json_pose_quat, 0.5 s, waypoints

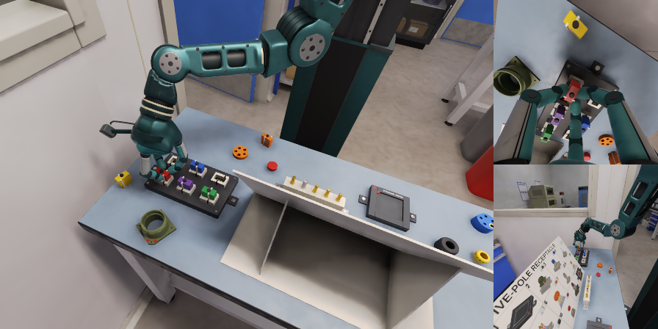R 395 -287 56, 2 -2 -100, -100 2 -2, 16, tips 0 -22 153, 10 6 150, -13 7 151. Base. Camera 678 10 547, -60 -20 -77, -40 91 7
{"arm": {"position": [0.395, -0.287, 0.056], "rotation": [0.001, -0.699, 0.715, -0.016], "gripper": 0.016, "thumb": [0.000, -0.022, 0.153], "index": [0.010, 0.006, 0.150], "middle": [-0.013, 0.007, 0.151]}, "base": [0.000, 0.000, 0.000]}

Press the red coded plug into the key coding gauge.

{"arm": {"position": [0.352, -0.262, 0.116], "rotation": [0.012, -0.739, 0.673, -0.029], "gripper": 0.036, "thumb": [0.000, -0.032, 0.152], "index": [0.023, 0.013, 0.151], "middle": [-0.025, 0.014, 0.151]}}
